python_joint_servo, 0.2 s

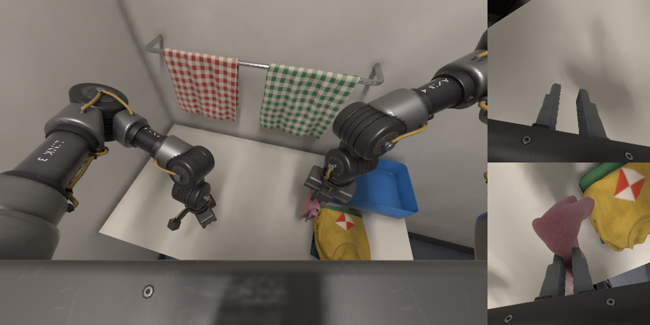R joints 102 29 -119 144 -68 -13 51, 340 -223 240, 2 -1 -100, -51 -86 0, 10. L joints 81 13 -117 129 -73 -25 149, 315 132 132, -1 0 -100, 83 56 0, 22. Torso joints 854. Base. Head 0 56. Camera 122 0 757, 56 0 -83, 0 -100 0
right.servo_j([1.789, 0.509, -2.078, 2.514, -1.193, -0.220, 0.882])
right.gripper.move(0.010)
left.servo_j([1.412, 0.229, -2.036, 2.259, -1.268, -0.429, 2.597])
left.gripper.move(0.022)
torso.move(0.854)
base.move(0.000, 0.000, 0.000)
head.move(0.001, 0.977)

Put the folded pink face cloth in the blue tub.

right.servo_j([1.814, 0.635, -2.102, 2.498, -1.191, -0.201, 0.704])
right.gripper.move(0.005)
left.servo_j([1.407, 0.229, -2.038, 2.253, -1.266, -0.433, 2.593])
torso.move(0.855)
